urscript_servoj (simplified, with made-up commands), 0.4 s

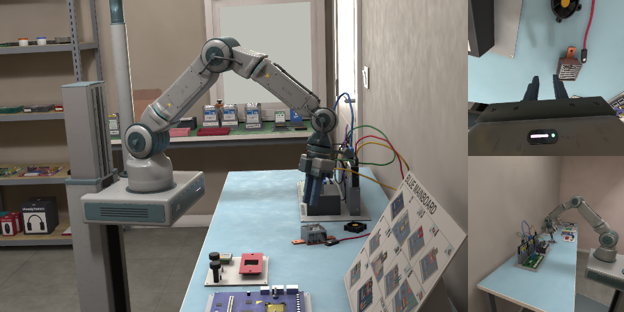R joints 12 42 2 86 -16 61 -39, 594 -144 92, -17 -18 -97, 61 -79 4, 28. Torso joints 539. Base. Camera 811 -1696 571, -26 94 -22, 97 25 -5
servoj([0.2031, 0.7390, 0.0375, 1.5008, -0.2726, 1.0627, -0.6732])
rq_move(190)
set_torso([0.539])
set_base([0.000, 0.000, 0.0000])

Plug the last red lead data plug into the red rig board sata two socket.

servoj([0.1499, 1.1360, -0.0511, 0.8515, -0.4561, 1.5177, -0.8787])
